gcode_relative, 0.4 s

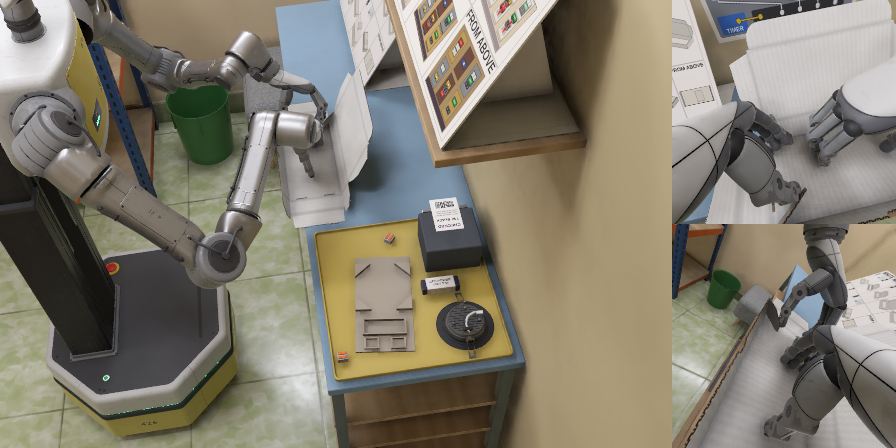R 572 -4 817, 11 1 -99, 16 99 2, 79, tips 11 3 134, 25 98 136, 6 99 135, -11 99 132. L 574 102 835, 2 -42 -91, -99 -12 3, 53, tips 13 -18 134, 25 -86 135, 6 -88 135, -11 -90 132. Base. Camera 526 -1346 2170, 5 64 -77, 99 -14 -6

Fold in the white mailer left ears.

T1 G91 G1 X0.0 Y0.0 Z0.0 A0.0 B0.0 C0.0 S64.0
T2 G91 G1 X-0.6 Y-0.9 Z-0.4 A-0.1 B-0.5 C-0.5 S80.1
T2 M100 (thumb) -2.2 13.7 0.6
T2 M100 (index) 0.3 -14.4 0.5
T2 M100 (middle) 0.0 -14.5 0.1
T2 M100 (ring) 0.0 -14.4 0.2
